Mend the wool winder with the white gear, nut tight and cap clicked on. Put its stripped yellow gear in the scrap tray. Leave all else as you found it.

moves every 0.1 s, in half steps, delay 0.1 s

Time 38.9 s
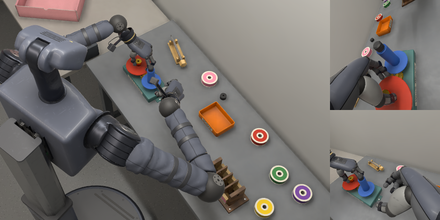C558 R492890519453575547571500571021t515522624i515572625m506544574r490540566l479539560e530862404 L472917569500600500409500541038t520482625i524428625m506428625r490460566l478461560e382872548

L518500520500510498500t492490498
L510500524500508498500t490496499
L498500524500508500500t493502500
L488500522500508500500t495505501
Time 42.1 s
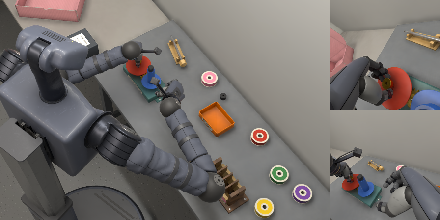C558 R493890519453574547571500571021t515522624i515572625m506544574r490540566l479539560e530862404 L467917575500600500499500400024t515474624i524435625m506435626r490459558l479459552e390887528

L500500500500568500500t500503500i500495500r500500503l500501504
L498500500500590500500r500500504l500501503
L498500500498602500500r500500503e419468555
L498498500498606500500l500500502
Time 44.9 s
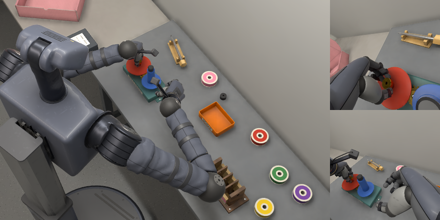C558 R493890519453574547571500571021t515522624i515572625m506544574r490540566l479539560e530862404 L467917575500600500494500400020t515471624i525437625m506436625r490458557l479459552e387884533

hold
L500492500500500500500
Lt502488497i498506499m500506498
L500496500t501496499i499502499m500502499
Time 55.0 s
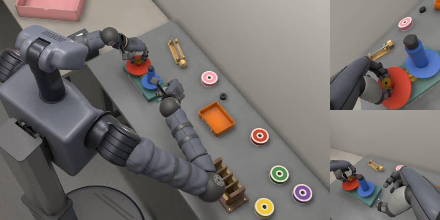C558 R493890519453575547571500571021t515522624i515572625m506544574r490540566l479539560e530862404 L467917575500600499422500438020t515471624i523436625m506436625r491460559l479461554e370880541

L500496500500394502500l500499498
L500494502502404502500
L500492502502420502500r500499499l500499499
L500492500500450502500
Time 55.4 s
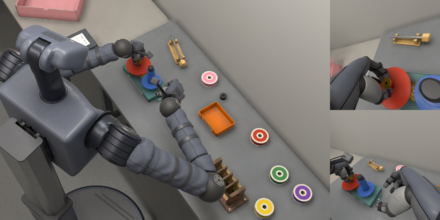C558 R493890519453574547571500571021t515522624i515572625m506544574r490540566l479539560e530862404 L467917575501600500477500403020t515471624i524436625m506436625r490459557l479459552e383885533

L500492500500480500500
Lr500499499
hold
Lt502486496i499506498m500507497
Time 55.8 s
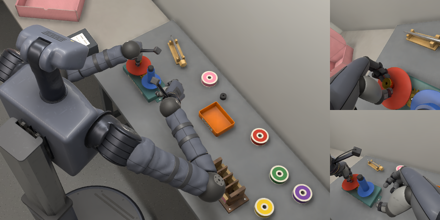C558 R493890519453575547571500571021t515522624i515572625m506544574r490540566l479539560e530862404 L467917575501600500500500400020t515471624i524436625m506436625r490458556l478459551e389886530

L500496500t501494499i500502500m500503499
Lt500501500i500499500m500499500r500501500
L500498500t500502500i500498500m500498500
L500502500500504502500t500502500i500497500m500497500
L500506500500526502500t500503500i500496500m500496500e472496516
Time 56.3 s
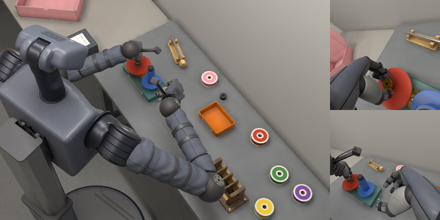C558 R493890519453574547571500571021t515522624i515572625m506544574r490540566l479539560e530862404 L467916575501600500500500400024t515474625i524435625m506435626r490458556l478459551e389886530

L498504500500556500500t500504500i500495500m500494500r500501502l500500502
L496502500498580500500m500496500r500501506l500501503
L498502498498598500500r500500505l501502506
L498502498500606500500t501500500r500500503
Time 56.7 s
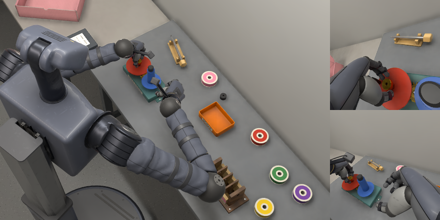C558 R493890519453574547571500571021t515522624i515572625m506544574r490540566l479539560e530862404 L467917575500600500463500407033t514478625i524429625m506429626r490459559l478459553e380884535

L500500498500606498500r500500502l500500503
L500500500498602498500r500500502l500500502
L500500500498596498500r500500502l500500502
L498500500498592498500t500494500i500505500m500506500r500501503e503450546
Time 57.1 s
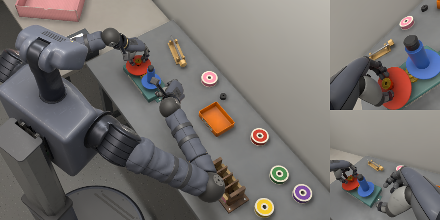C558 R493890519453574547571500571021t515522624i515572625m506544574r490540566l479539560e530862404 L467917575499600500408499461034t515478625i524429625m506429626r490459563l478460558e367875546

L498498500500592500500
L500498502500590500500t500495500i500505500m500506500
L502500500498584498500t500495500i500505500m500506500
L502500498498568498500t500498500i500500499m500501500
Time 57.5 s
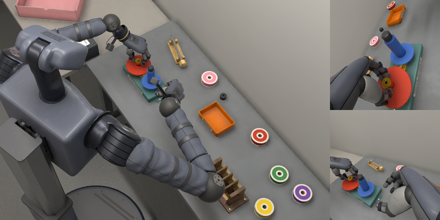C558 R493890519453575547571500571021t515522624i515572625m506544574r490540566l479539560e530862404 L466917575499600501404499529024t515473625i524433626m506434626r490460566l479461559e372866554

L500500498500536500500t500494498i500502499m500502498
L498500498500502500500t500487496i499504499m500505497r500500498l500500498
L498498498500464500500t500482494i499508498m500508497r500500497l501500497
L500498498500436500500t500486496i499506499m500506498r500500497
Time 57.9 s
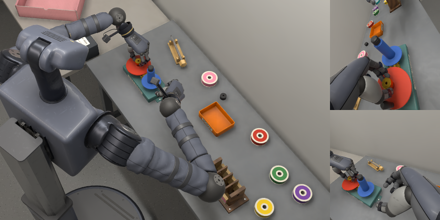C558 R493890519453574547571500571021t515522624i515572625m506544574r490540566l479539560e530862404 L467917575500600500416500555021t516472624i524435625m506436625r490460565l479461559e378864555

L500498500500420500500t502489497i499505499r500500497l501499498e448530477
L500498500500410500500i499504499r500500497l500500498
L500500500500406500500t502487496i499505498r500500497l500500498
L500500500500408500500t502485496i499506498m500507497r500500497l500500498e491540464
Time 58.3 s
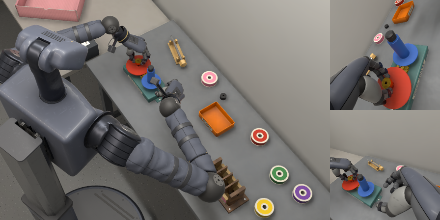C558 R493890519453574547571500571021t515522624i515572625m506544574r490540566l479539560e530862404 L466917575500600500400500501021t515471624i524435625m506435625r490460561l479460555e368870551

L502500500500404500500t502484495i499507498m500508497r500499497l500499498
L502500500500396500500l500499498
L502498500502394500500m499508497l500499498
L502496500502394502500r499499499
